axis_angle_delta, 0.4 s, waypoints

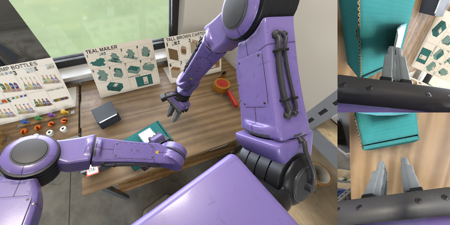R 438 -262 154, -1 34 -94, 100 5 1, 28. L 385 -124 143, 71 4 -70, 70 3 71, 0. Base. Head -32 54. Camera 112 -39 743, 49 -31 -81, -53 -85 0

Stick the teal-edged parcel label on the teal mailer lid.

right position: 0.0 0.0 0.0
left position: -1.3 -0.1 -3.6; rotation: -0.42 0.67 -0.61 0.1; gripper: 0.0
